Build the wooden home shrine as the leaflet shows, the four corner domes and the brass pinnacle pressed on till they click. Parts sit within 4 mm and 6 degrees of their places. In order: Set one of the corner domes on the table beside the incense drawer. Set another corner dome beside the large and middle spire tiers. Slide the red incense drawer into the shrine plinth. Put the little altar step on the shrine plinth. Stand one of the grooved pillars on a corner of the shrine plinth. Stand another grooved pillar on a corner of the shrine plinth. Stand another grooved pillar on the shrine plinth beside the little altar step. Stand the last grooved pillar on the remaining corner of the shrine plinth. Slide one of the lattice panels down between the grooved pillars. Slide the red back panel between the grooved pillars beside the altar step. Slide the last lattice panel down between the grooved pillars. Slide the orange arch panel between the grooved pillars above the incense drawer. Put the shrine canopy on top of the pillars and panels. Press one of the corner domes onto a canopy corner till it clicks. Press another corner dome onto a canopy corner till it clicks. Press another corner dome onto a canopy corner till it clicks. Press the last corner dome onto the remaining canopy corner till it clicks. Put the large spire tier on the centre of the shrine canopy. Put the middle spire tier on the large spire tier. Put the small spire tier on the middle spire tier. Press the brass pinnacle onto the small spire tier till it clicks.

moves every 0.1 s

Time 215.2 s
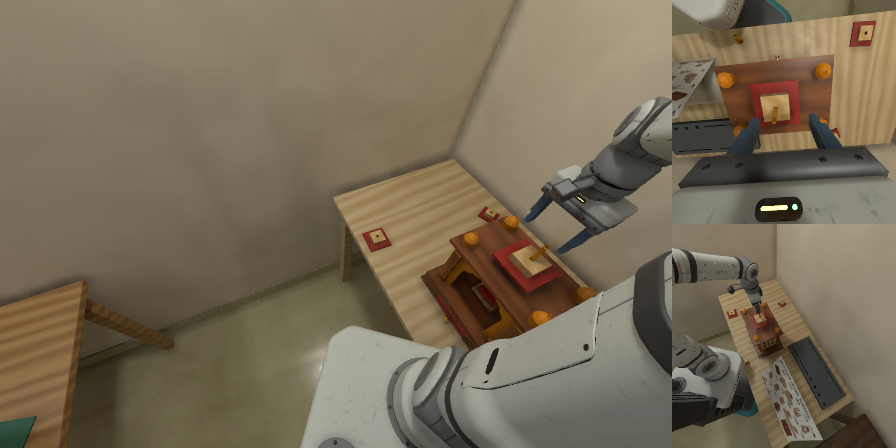C554 R605611329501600500461500592070e549515265

R460498535
R456510537500501500500
R456519538
R457524538
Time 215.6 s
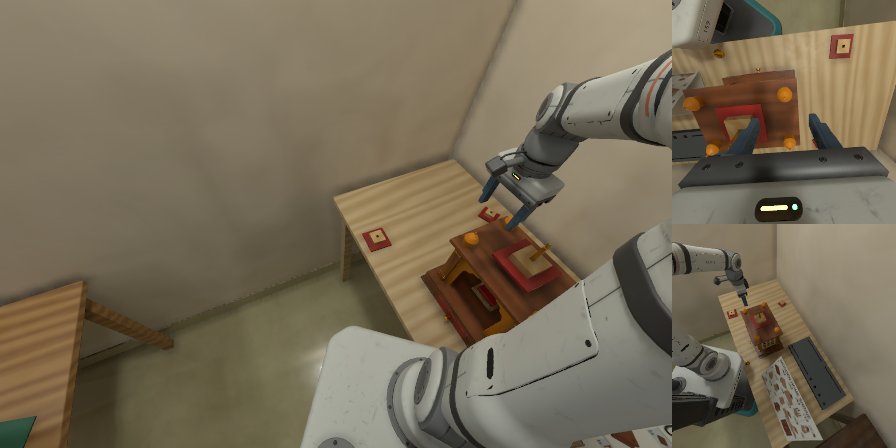C554 R585615346502600500462501593070e549515269

R458527537501501501500
R459529536
R463536532
R468544528500501501500
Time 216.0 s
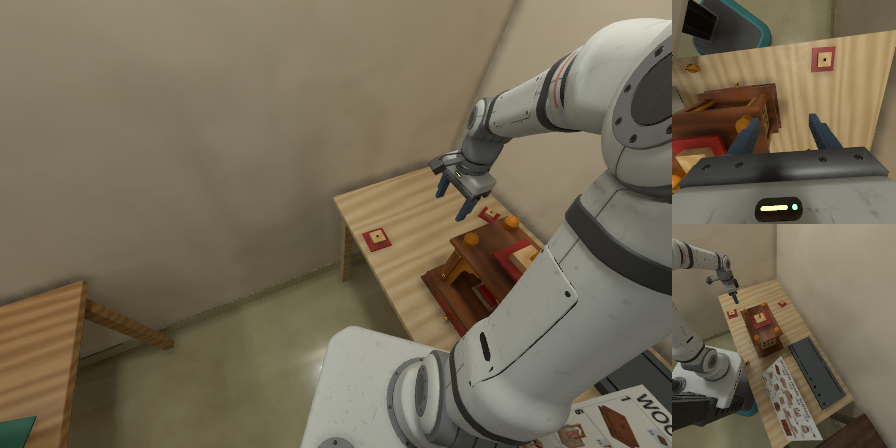C554 R570626360501600500463500593070e551518283

R472550524
R474553522
R475554521501501500500
R476554521
